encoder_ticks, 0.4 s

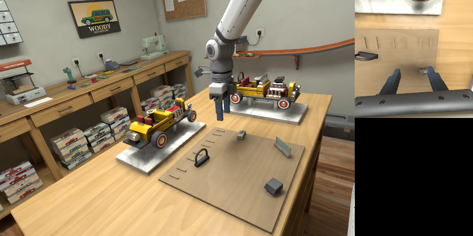R joints 22 32 106 1 42 -29, 545 -191 122, 0 1 -100, 11 -99 -1, 56. Torso joints 543. Camera 213 403 451, 62 -66 -43, -77 -62 -15
2295,2410,3251,2055,2529,1723,56,543

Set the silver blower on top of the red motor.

2364,2460,3310,2050,2425,1643,56,543
